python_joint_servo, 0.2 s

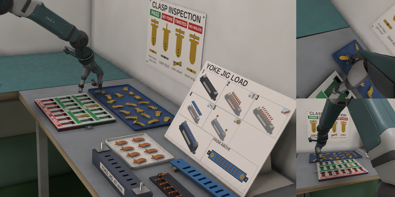R joints 55 31 93 31 0, 408 -474 33, -12 17 -98, 56 -80 -21, 57, tips 15 -2 124, 15 96 126, 6 44 74. Torso joints 475. Base. Camera -1359 -509 672, 93 -11 -35, -10 -99 6
arm.servo_j([0.963, 0.542, 1.628, 0.540, -0.002])
arm.gripper.move(0.057)
arm.move_thumb(0.015, -0.002, 0.124)
arm.move_index(0.015, 0.096, 0.126)
arm.move_middle(0.006, 0.044, 0.074)
torso.move(0.475)
base.move(0.000, 0.000, 0.000)

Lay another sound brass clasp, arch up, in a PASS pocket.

arm.servo_j([0.957, 0.560, 1.613, 0.537, -0.001])
arm.move_thumb(0.015, -0.002, 0.125)
arm.move_index(0.015, 0.097, 0.125)
